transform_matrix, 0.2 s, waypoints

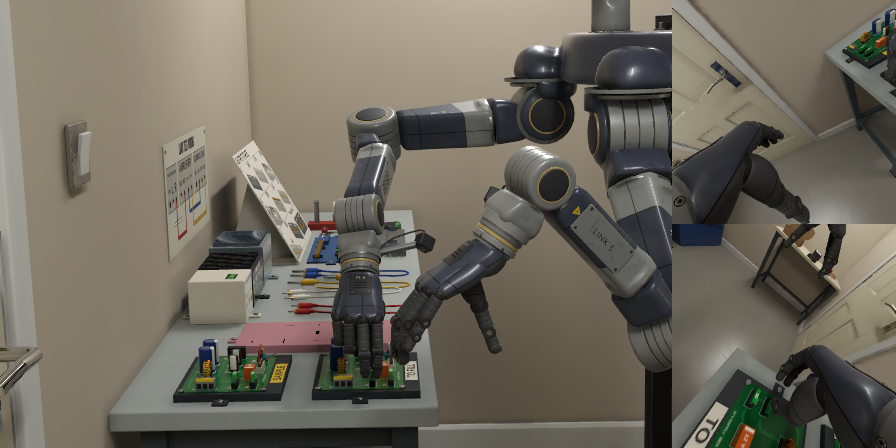R 453 139 851, 0 0 -100, 18 98 0, 24, tips 15 27 124, 23 66 126, 6 66 125, -10 40 66, -21 39 60. L 401 431 956, 0 0 -100, -100 0 0, 96, tips 15 12 123, 21 -106 124, 4 -106 125, -13 -107 122, -28 -104 102. Base. Camera 692 1740 1339, -12 -98 -17, -99 13 -3
right matrix: -0.984 0.176 0.000 0.453 0.176 0.984 0.001 0.139 0.000 0.001 -1.000 0.851; gripper: 0.024; thumb: 0.015 0.027 0.124; index: 0.023 0.066 0.126; middle: 0.006 0.066 0.125; ring: -0.010 0.040 0.066; little: -0.021 0.039 0.060
left matrix: 0.000 -1.000 -0.002 0.401 -1.000 0.000 -0.001 0.431 0.001 0.002 -1.000 0.956; gripper: 0.096; thumb: 0.015 0.012 0.123; index: 0.021 -0.106 0.124; middle: 0.004 -0.106 0.125; ring: -0.013 -0.107 0.122; little: -0.028 -0.104 0.102
base: 0.000 0.000 0.000

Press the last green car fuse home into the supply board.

right matrix: -0.985 0.174 -0.001 0.452 0.174 0.985 0.000 0.138 0.001 0.000 -1.000 0.845; index: 0.023 0.067 0.126; little: -0.020 0.039 0.059
left matrix: 0.000 -1.000 -0.001 0.401 -1.000 0.000 0.000 0.431 0.000 0.001 -1.000 0.955
